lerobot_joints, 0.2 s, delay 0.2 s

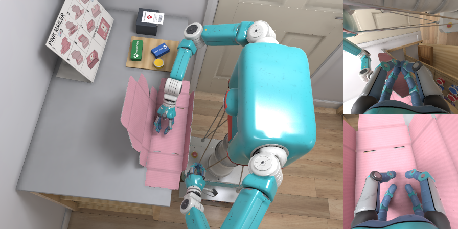R joints 53 31 -69 104 -121 47 -45, 396 44 875, 13 66 -74, 61 -64 -47, 31, tips 0 -22 123, 22 0 123, 0 23 124, -22 0 123. L joints 64 81 -118 126 5 27 69, 226 202 886, -9 -89 -45, -56 42 -71, 3, tips 0 8 123, 9 0 124, 0 -9 124, -9 0 124. Torso joints 481. Base. Camera 365 531 2115, 0 -42 -91, -99 -10 5
{"right_j1.pos": 53.4, "right_j2.pos": 30.6, "right_j3.pos": -69.3, "right_j4.pos": 104.0, "right_j5.pos": -121.0, "right_j6.pos": 47.4, "right_j7.pos": -45.5, "right_grip.pos": 25, "right_thumb_x.pos": 0.0, "right_thumb_y.pos": -22.3, "right_thumb_z.pos": 123.4, "right_index_x.pos": 21.6, "right_index_y.pos": 0.0, "right_index_z.pos": 123.0, "right_middle_x.pos": 0.0, "right_middle_y.pos": 22.5, "right_middle_z.pos": 123.7, "right_ring_x.pos": -22.4, "right_ring_y.pos": 0.0, "right_ring_z.pos": 123.3, "left_j1.pos": 63.9, "left_j2.pos": 81.0, "left_j3.pos": -117.8, "left_j4.pos": 125.6, "left_j5.pos": 4.6, "left_j6.pos": 26.7, "left_j7.pos": 69.0, "left_grip.pos": 3, "left_thumb_x.pos": 0.0, "left_thumb_y.pos": 8.0, "left_thumb_z.pos": 123.4, "left_index_x.pos": 8.8, "left_index_y.pos": 0.0, "left_index_z.pos": 123.9, "left_middle_x.pos": 0.0, "left_middle_y.pos": -8.7, "left_middle_z.pos": 123.6, "left_ring_x.pos": -9.1, "left_ring_y.pos": 0.0, "left_ring_z.pos": 124.1, "t1.pos": 480.8, "forward.pos": 0.0, "left.pos": 0.0, "turn_left.pos": 0.0}

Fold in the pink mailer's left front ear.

{"right_j1.pos": 52.8, "right_j2.pos": 30.3, "right_j3.pos": -70.0, "right_j4.pos": 102.7, "right_j5.pos": -120.7, "right_j6.pos": 46.7, "right_j7.pos": -46.6, "right_grip.pos": 35, "right_thumb_x.pos": 0.0, "right_thumb_y.pos": -22.4, "right_thumb_z.pos": 123.4, "right_index_x.pos": 22.5, "right_index_y.pos": 0.0, "right_index_z.pos": 123.3, "right_middle_x.pos": 0.0, "right_middle_y.pos": 36.1, "right_middle_z.pos": 127.1, "right_ring_x.pos": -45.4, "right_ring_y.pos": 0.0, "right_ring_z.pos": 127.3, "left_j1.pos": 76.4, "left_j2.pos": 71.7, "left_j3.pos": -122.7, "left_j4.pos": 113.0, "left_j5.pos": 2.1, "left_j6.pos": 32.7, "left_j7.pos": 82.9, "left_grip.pos": 0, "left_thumb_x.pos": 0.0, "left_thumb_y.pos": 1.3, "left_thumb_z.pos": 120.0, "left_index_x.pos": -0.3, "left_index_y.pos": 0.0, "left_index_z.pos": 119.6, "left_middle_x.pos": 0.0, "left_middle_y.pos": 0.5, "left_middle_z.pos": 120.1, "left_ring_x.pos": 0.9, "left_ring_y.pos": 0.0, "left_ring_z.pos": 120.3, "t1.pos": 480.3, "forward.pos": 0.0, "left.pos": 0.0, "turn_left.pos": 0.0}
